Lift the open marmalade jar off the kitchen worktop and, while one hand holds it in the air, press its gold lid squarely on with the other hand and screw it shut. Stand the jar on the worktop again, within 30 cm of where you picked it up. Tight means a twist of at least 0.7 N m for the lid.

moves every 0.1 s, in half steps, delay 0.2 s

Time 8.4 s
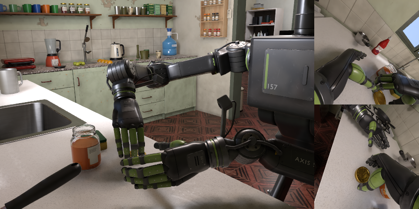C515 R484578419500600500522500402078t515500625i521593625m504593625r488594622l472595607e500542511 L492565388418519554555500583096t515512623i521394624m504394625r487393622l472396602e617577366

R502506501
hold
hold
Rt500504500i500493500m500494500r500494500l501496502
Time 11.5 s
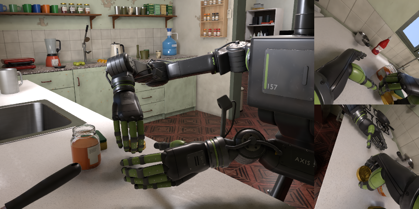C515 R484569422500600500524500403057t515509624i521580625m504580626r488573622l473576609e499539513 L492565388418519554556500583096t515512623i521394624m504394625r487393622l472396602e617577366

R498408555500498500500 L459506528
R497412559500496500500t500505500 L435510541
R497420557 L418512551e419494555
R499432551 L410508557e413486564
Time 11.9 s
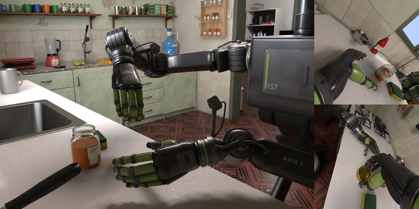C515 R483550433500600499526499403056t515509624i521580625m504580626r488573622l473576609e499531520 L483567393418519555556500583096t515512623i521394624m504394625r487393622l472396602e609578373

R499442541502498501500 L410504559t500496501i500505501m500505500r500505500l500503502e412478572
R500454529 L414500558e416460565
R503466519500498500500 L419498555t500496501i500505501m500505500r500505500l500503502e420444557
R504482509 L432496544t500495501m500501500r500503500l500503501e430442552
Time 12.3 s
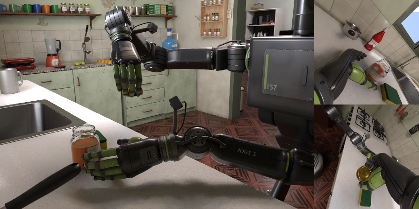C515 R482538443500600500527500404056t515509624i521580625m504580626r488573622l473576609e500526524 L463569406419519555556500583096t515509624i521399625m504398625r488397622l472398604e590572386

R503494503 L447496535t500489502i500505501m500502500e443448549
L467496522t500496501i500501500m500501500e461462537
L482496512t500492501i500504500m500503500e477476525
L495496505t500505499i500498499m500501500l501502501
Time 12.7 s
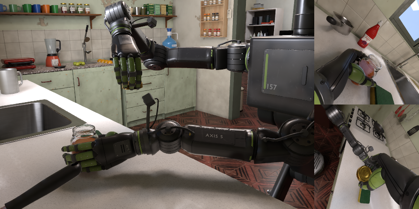C515 R482536444500600500528500404056t515509624i521580625m504580626r488573622l473576609e500525525 L450569414418519555556500583084t515501626i521403626m504400625r488400622l472401605e579562396

hold
Lt500507499
Lt500502499i500499500
Lt500497499i500506500m500505500r500505500l500510503
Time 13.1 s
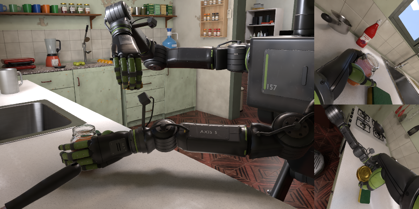C515 R482536444500600500528500404056t515509624i521580625m504580626r488573622l473576609e500525524 L449569415418519555556500583089t515505625i521401625m504401625r488400622l473403606e577561397

L505500497t500496500l500515504
L505502497t500496500i500505500m500505500r500505500
Lt500495500i500506500m500505500r500505500l500508501
Li500506500m500505500r500505500l499500500
